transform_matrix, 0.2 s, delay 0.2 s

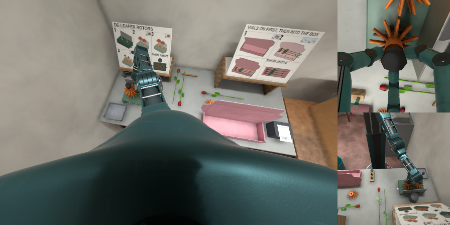R 566 174 182, 0 0 -100, 85 -52 0, 36, tips 0 -26 152, 23 13 152, -22 13 152. Base. Camera 87 -2 863, 38 -1 -93, -2 -100 0
matrix: 0.519 0.855 0.003 0.566 0.855 -0.519 0.004 0.174 0.004 0.000 -1.000 0.182; gripper: 0.036; thumb: 0.000 -0.026 0.152; index: 0.023 0.013 0.152; middle: -0.022 0.013 0.152
base: 0.000 0.000 0.000

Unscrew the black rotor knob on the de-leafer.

matrix: 0.811 0.585 0.004 0.567 0.585 -0.811 -0.006 0.175 0.000 0.007 -1.000 0.182; gripper: 0.042; thumb: 0.000 -0.029 0.152; index: 0.026 0.015 0.153; middle: -0.025 0.015 0.152
